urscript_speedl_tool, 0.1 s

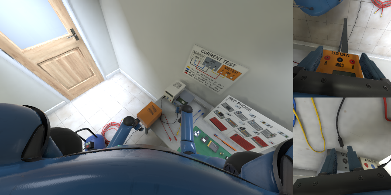R 300 851 372, 6 93 36, -99 0 16, 28. L -73 842 241, 19 97 18, -70 0 71, 94. Base. Camera 906, 0 85 53, 100 0 0

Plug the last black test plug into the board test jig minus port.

speedl(in_tool([0.039, -0.003, 0.101, 0.00, 0.00, 0.00]), a=5) # right
rq_move(178) # right
speedl(in_tool([0.000, 0.000, 0.000, 0.00, 0.00, 0.00]), a=5) # left
rq_move(0) # left
set_base([0.000, 0.000, 0.00])
